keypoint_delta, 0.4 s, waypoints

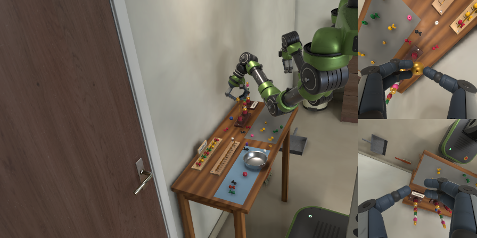R 529 852 1827, 0 100 0, -4 0 -100, 24, tips 0 -21 129, 12 20 130, -12 20 131. L 205 892 1628, 1 100 -1, -100 1 -8, 18, tips 0 19 129, 12 -16 131, -12 -16 131. Base. Camera 1880, -8 51 86, 99 15 0

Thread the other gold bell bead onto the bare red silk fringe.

R500500500500500495500500504t500500500i500500500m500501500 L512489535512500505483500500t500497499i500503499m500502499 B500500500
